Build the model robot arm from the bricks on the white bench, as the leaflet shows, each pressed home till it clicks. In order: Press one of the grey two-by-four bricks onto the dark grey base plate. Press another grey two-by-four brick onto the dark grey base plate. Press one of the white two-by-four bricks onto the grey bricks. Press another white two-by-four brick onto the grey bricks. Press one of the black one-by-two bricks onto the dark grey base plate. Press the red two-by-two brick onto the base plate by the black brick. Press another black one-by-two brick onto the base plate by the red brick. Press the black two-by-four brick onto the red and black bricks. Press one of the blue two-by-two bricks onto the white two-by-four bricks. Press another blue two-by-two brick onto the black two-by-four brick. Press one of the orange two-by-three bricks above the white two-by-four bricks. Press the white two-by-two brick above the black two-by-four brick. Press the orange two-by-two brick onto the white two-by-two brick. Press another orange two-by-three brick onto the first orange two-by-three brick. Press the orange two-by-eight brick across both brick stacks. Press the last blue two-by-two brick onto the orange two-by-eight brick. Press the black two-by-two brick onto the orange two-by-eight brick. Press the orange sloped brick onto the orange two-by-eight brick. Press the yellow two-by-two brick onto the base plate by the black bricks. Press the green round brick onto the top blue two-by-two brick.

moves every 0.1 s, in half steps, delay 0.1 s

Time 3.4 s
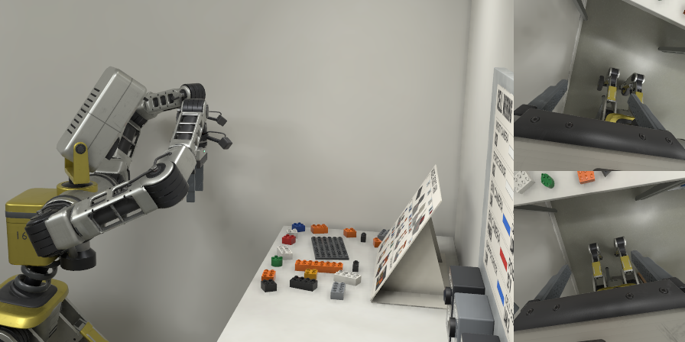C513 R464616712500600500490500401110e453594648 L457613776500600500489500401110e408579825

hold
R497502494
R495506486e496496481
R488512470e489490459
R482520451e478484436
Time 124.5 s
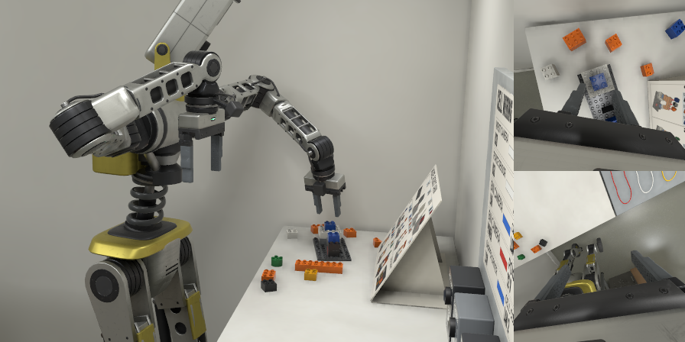C513 R475581615500600500459500409110e426550569 L558647786522594525575500434050e501553811

L496516602506586492500
L495522597503578492500
L494528582502560493500
L496536561502542496500
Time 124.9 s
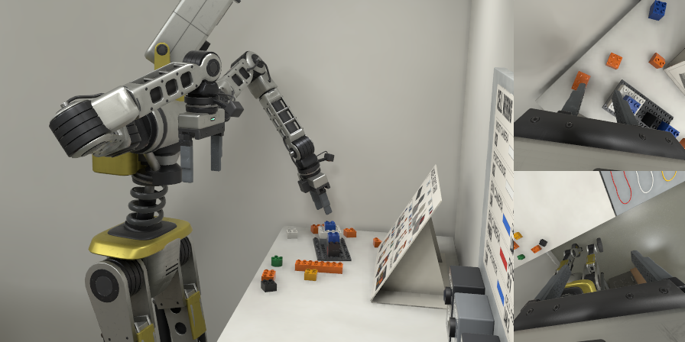C513 R475581615500600500459500409110e426550569 L557653808539592510525500403050e497541810

L499540537500522497500
L499538520
L500528508
L500518503
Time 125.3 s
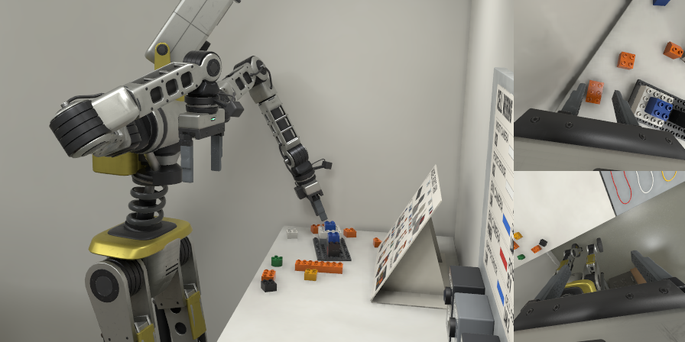C513 R475581615500600500459500409110e426550569 L557660812540591507519499402050e499546811

hold
hold
L501500499
hold
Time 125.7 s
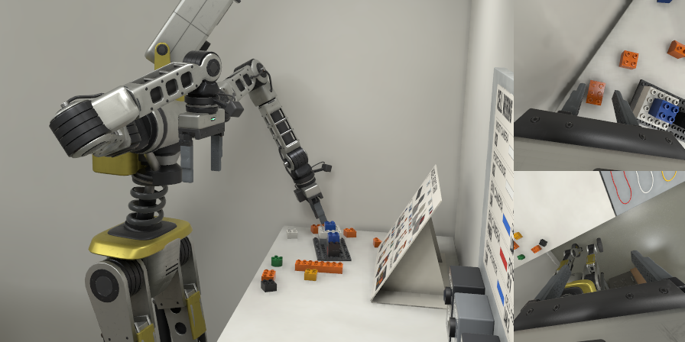C513 R475581615500600500459500409110e426550569 L557661812540591507519500402050e499548811

hold
hold
L501514504
L501526507
L503530506
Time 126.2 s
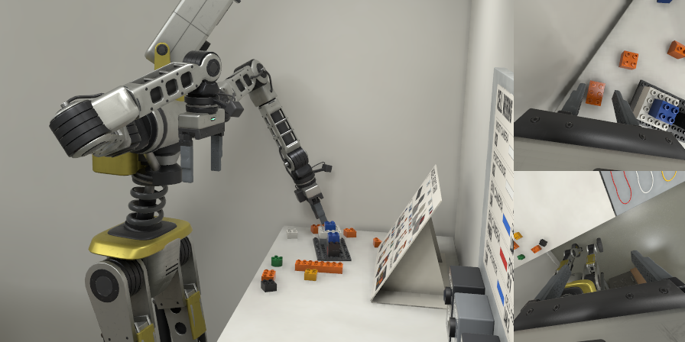C513 R475581615500600500459500409110e426550569 L557663813540591507519500402050e500550812

L503526503
L500518500
L500510500
L499504501
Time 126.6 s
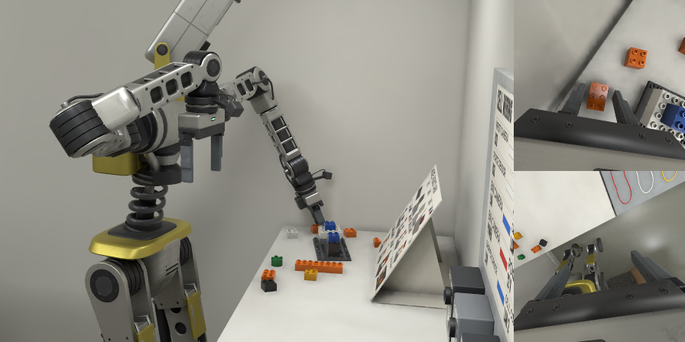C513 R475581615500600500459500409110e426550569 L557667813540591507519499402050e500554812

hold
L500500500
L500500500500500500470
hold
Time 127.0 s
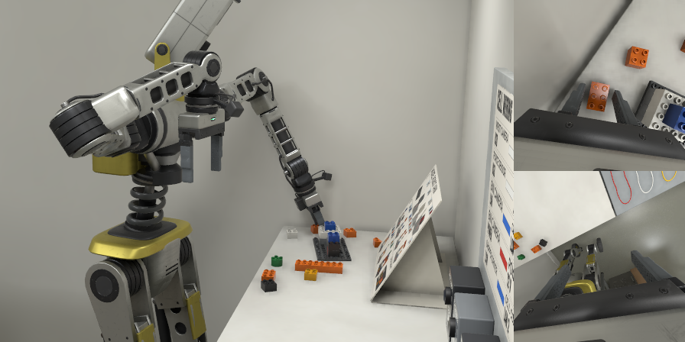C513 R475581615500600500459500409110e426550569 L557668813540591507519500402030e500554812

hold
hold
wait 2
L500488500
L500472497500496500500
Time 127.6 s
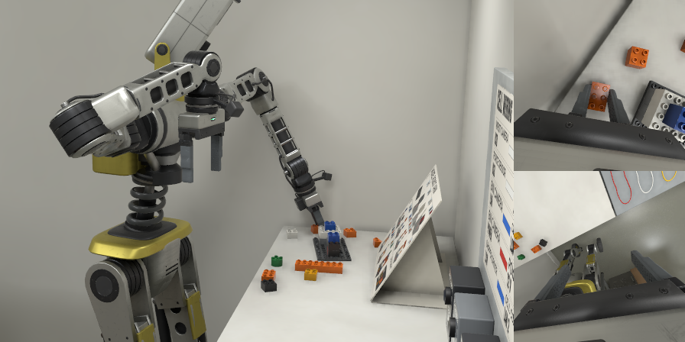C513 R476581615500600500459500409110e426550569 L557667813540591507519500402031e500553812

L502452487501484501500
L504438475500468500500
L506438459500442500500
L508448449500420500500
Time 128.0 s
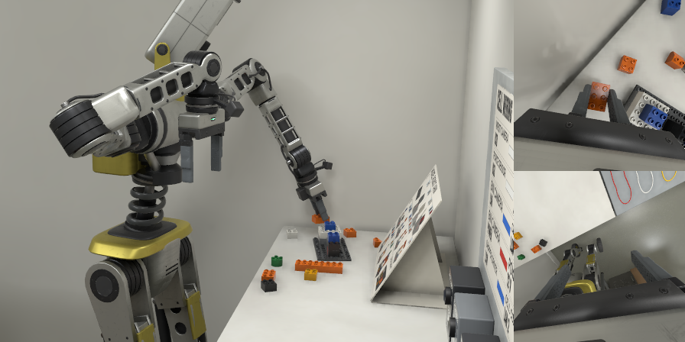C513 R475581615500600500459500409110e426550569 L558654807535591520550500413031e497546812

L506454445500408500500
L505456446501406499500
L503456445501408501500
L502462443501412501500
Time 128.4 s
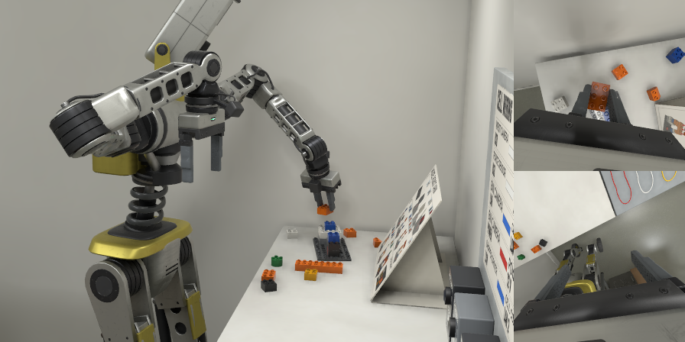C513 R475581615500600500459500409110e426550569 L559645796518592536590500457031e501555812

L504482442501426501500
L505504446501446501500
L503526462503468500500
L502538479501486499500
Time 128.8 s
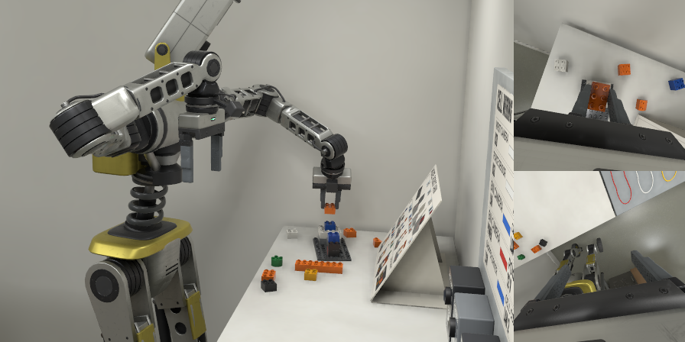C513 R476581615500600500459500409110e426550569 L560645785500591541600501497031e509569808

L500534492
L501522499
L500510500
hold
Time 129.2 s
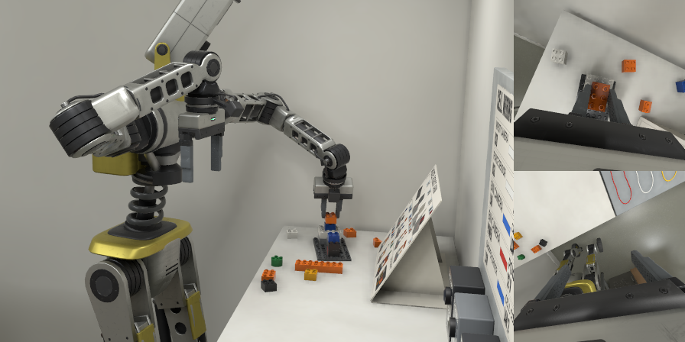C513 R475581615500600500459500409110e426550569 L560650784500591541600500499031e511572807

hold
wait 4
L501502501
L501504501
L500506500
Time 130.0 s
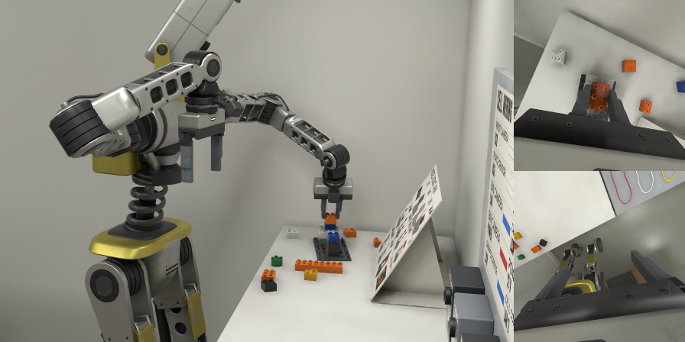C513 R475581615500600500459500409110e426550569 L560650784500591541600500499031e511572807

L500506500
L500510500
L500518500
L500524500
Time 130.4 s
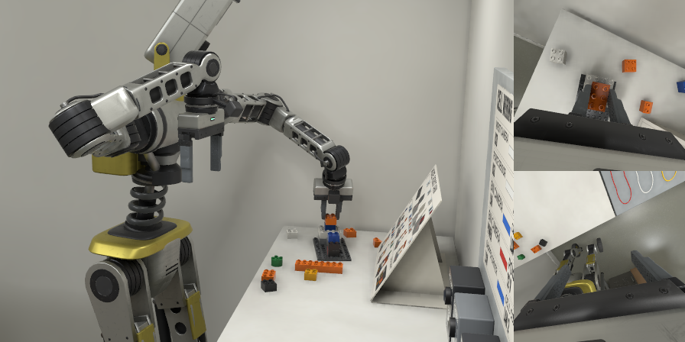C513 R475581615500600500459500409110e426550569 L560650784501591541600500499031e511572807

L500530500
L500530500497502503500
L500530500
hold
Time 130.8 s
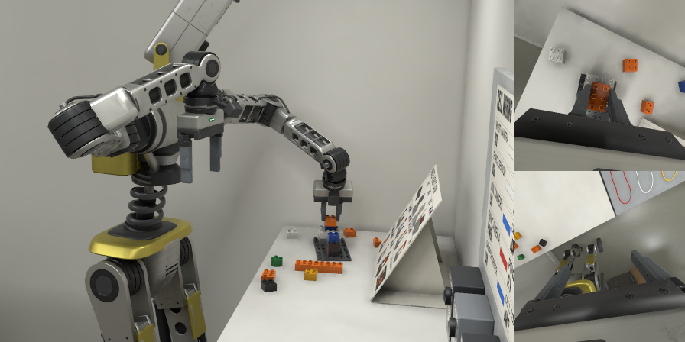C513 R475582615500600500459500409110e426550569 L560652784500591541600500499031e511573806

hold
L500512500499500501500
L500502500500500500500
L500500500
L500500500500500500519
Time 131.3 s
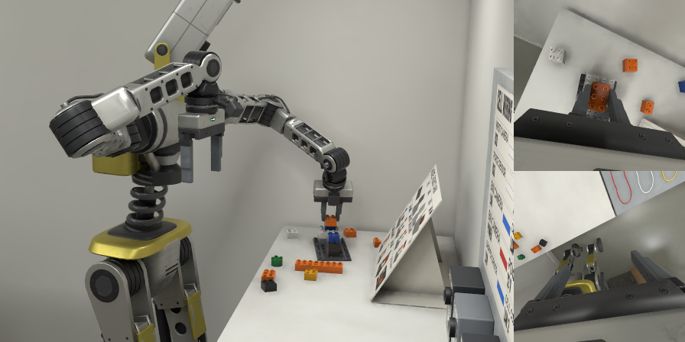C513 R476581615500600500459500409110e426550569 L560652784500591541600500499031e511573807

hold
hold
hold
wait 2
L500488500
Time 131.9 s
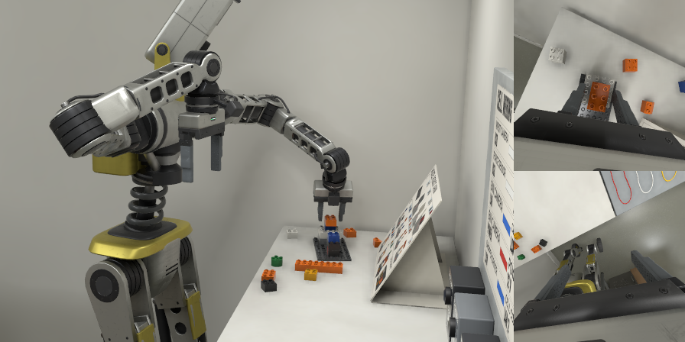C513 R475581615500600500459500409110e426550569 L560652784500591541600500499050e511573807

L497474503
L484460509496498501500
L468456519490498501500
L445474532480498499500
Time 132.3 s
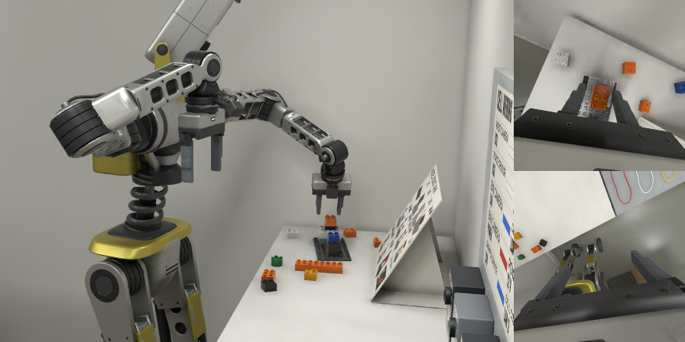C513 R476581615500600500459500409110e426550569 L557644786500592538600500499050e507565809

L425500543469496499500e427394524
L413520548459494500500
L413532548456494500500
L429544538463494499500
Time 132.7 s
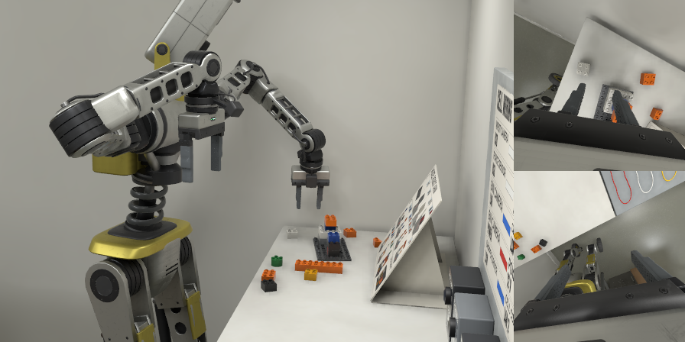C513 R475581615500600500459500409110e426550569 L539647796499599513600501502050e492544813

L454554527473496498500
L475556515486498499500
L488550505
L496536501
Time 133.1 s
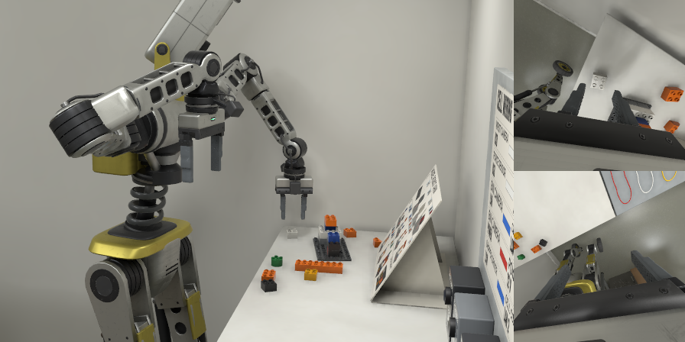C513 R475581615500600500459500409110e426550569 L533659800500600500600500504050e492545813

L499522501
L500510500
hold
hold
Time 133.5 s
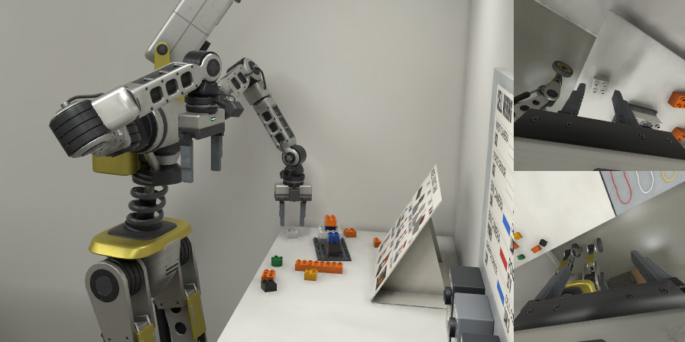C513 R475581615500600500459500409110e426550569 L533662800500600500600500504050e494547813

hold
L500514500
L501526499
L501530499
L500526500
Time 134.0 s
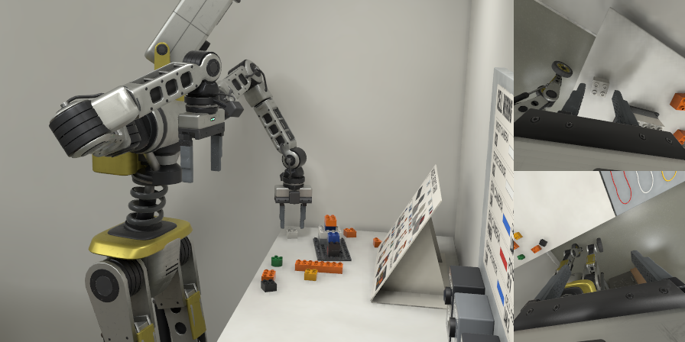C513 R476581615500600500459500409110e426550569 L533666799499600500600501504050e496550813

L500518500
L500510500
hold
hold
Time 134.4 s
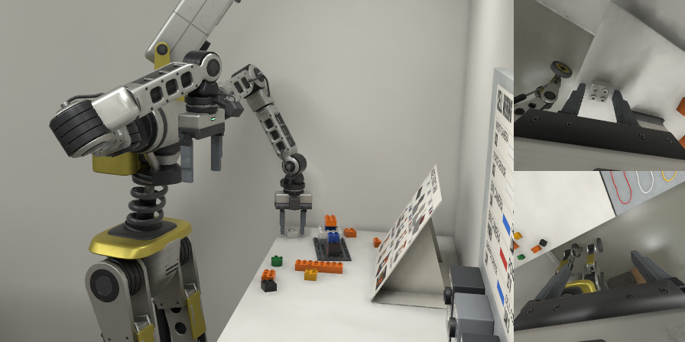C513 R475581615500600500459500409110e426550569 L533668799500600500600500505050e497552813

L500500500500500500470
hold
hold
hold
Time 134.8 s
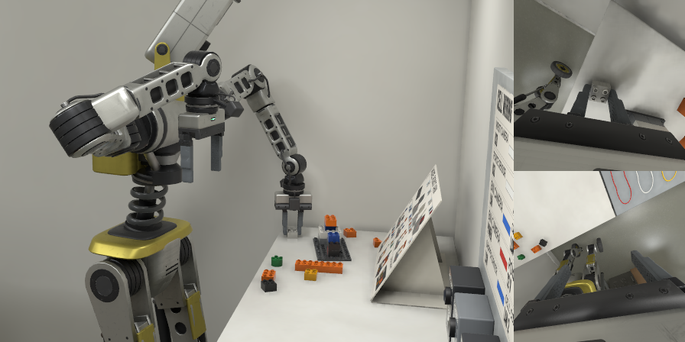C513 R475581615500600500459500409110e426550569 L533669799500600500600500505031e497552813

hold
hold
L500488500
L502474496
L511456482
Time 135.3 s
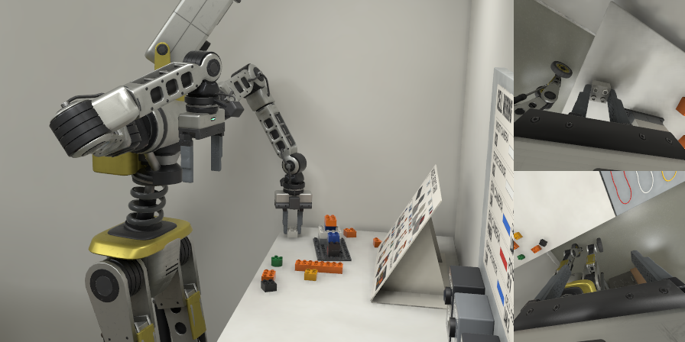C513 R476581615500600500459500409110e426550569 L533666799500600500600500504031e496550813

L522442465
L539440436500502500500
L550444410500504500500
L548452390500506500500
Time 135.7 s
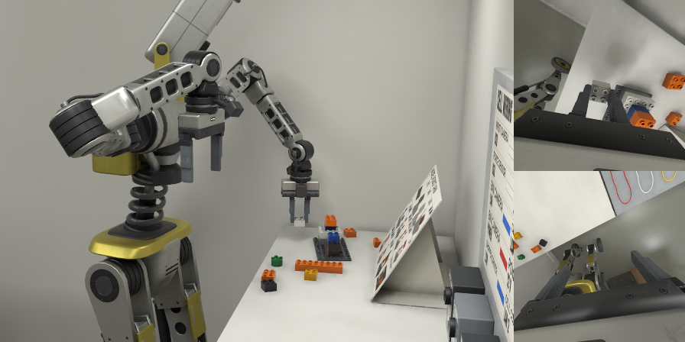C513 R475581615500600500459500409110e426550569 L540654786500600500600500503031e495549813

L542458384500506500500
L546464394
L556468413500504500500
L560484433
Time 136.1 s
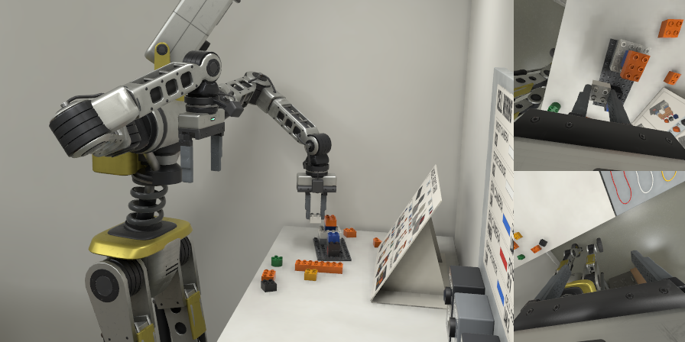C513 R475581615500600500459500409110e426550569 L552644763500600501600500499031e504560811

L557500447
L541520465
L523532481500502500500
L507530493
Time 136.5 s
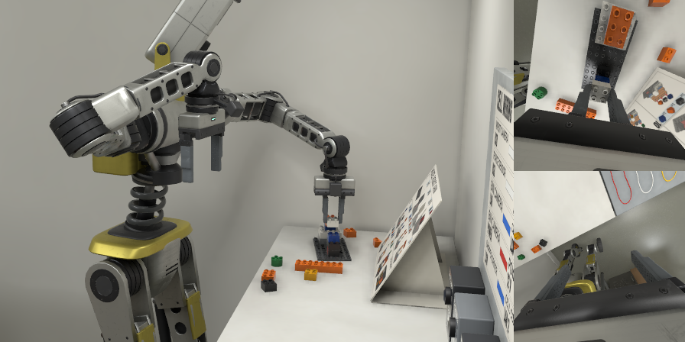C513 R476581615500600500459500409110e426550569 L559648756499600501600501498031e512572806

L501520499
hold
hold
hold
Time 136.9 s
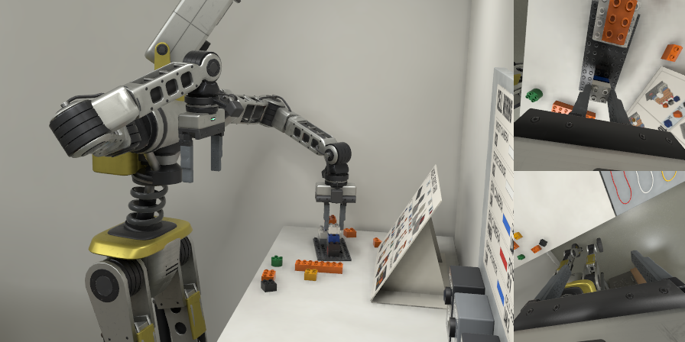C513 R475581615500600500459500409110e426550569 L560651756499600501600501498031e513573806

L500500500
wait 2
L500502500
L500504500
L501504501
L501506501
L500510500
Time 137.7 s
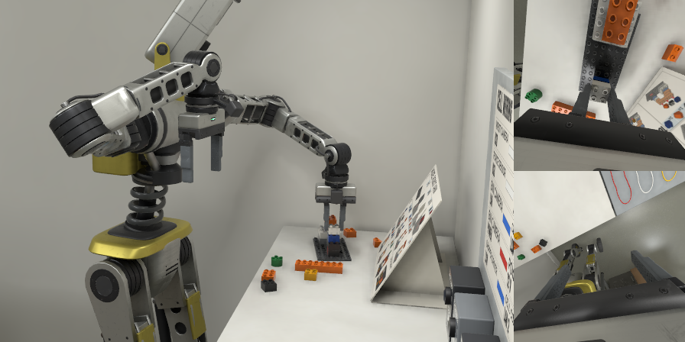C513 R475581615500600500459500409110e426550569 L560651756499600501600501498031e513574805

L500516500
L500522500
L500524500
L500524500500500500500
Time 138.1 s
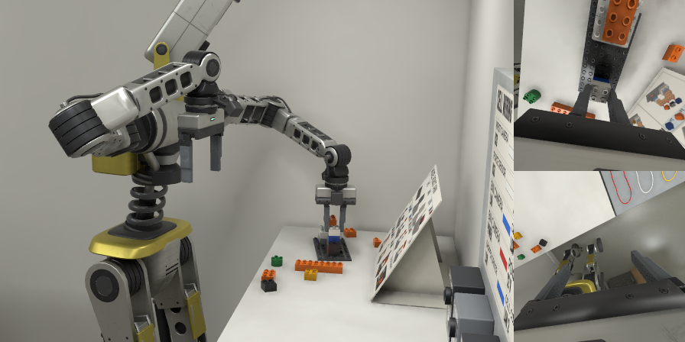C513 R475581615500600500459500409110e426550569 L560652756500600501600500498031e513574805

hold
hold
L500512500
L500502500
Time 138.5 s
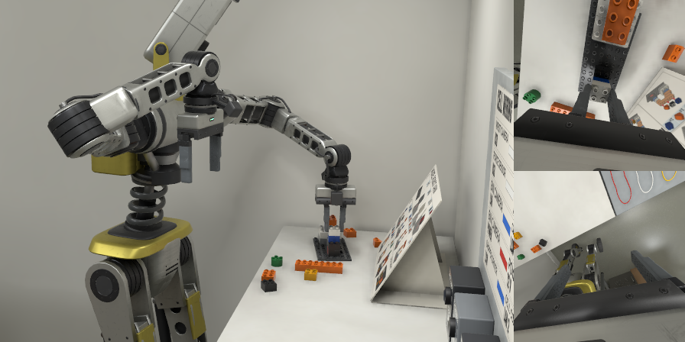C513 R475582615500600500459500409110e426550569 L560652756500600501600500498031e513574805

L500500500
L500500500500500500519
hold
hold
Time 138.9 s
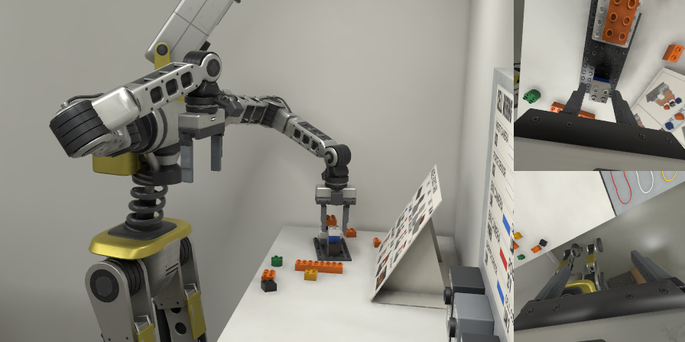C513 R475581615500600500459500409110e426550569 L560652756500600501600500498050e513574805

hold
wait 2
L500488500
L501472504
L507454516
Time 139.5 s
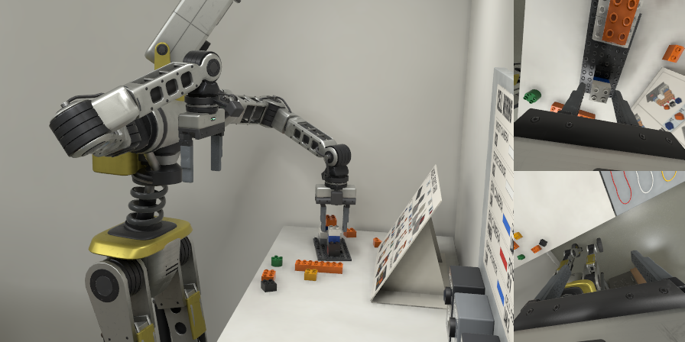C513 R476581615500600500459500409110e426550569 L560651756500600501600500498050e512572806

L513448534500498500500
L525462565500494500500
L536480592500490500500
L543496613500486500500
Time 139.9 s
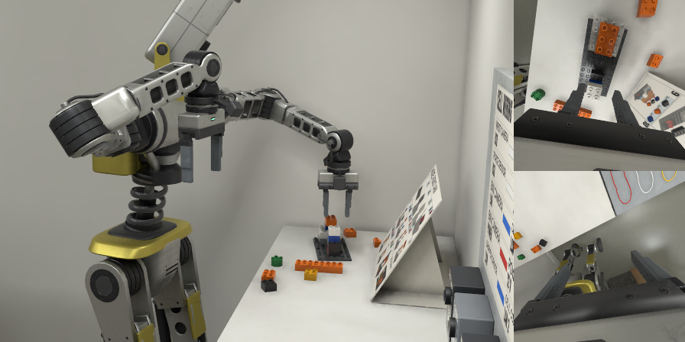C513 R475581615500600500459500409110e426550569 L564642766500600501600500501050e508566809

L548506625500482500500
L548524625500480500500
L544540615500482500500
L532558587500486500500
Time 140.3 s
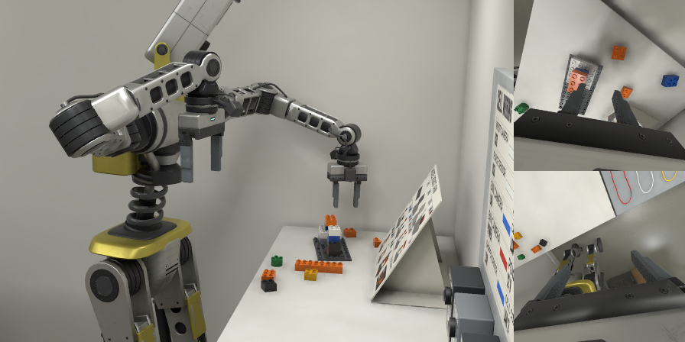C513 R475581615500600500459500409110e426550569 L574645792500600500599500515050e509567809

L521566557501490499500
L512562530501494499500
L505552514e513522488
L501538504e513514491
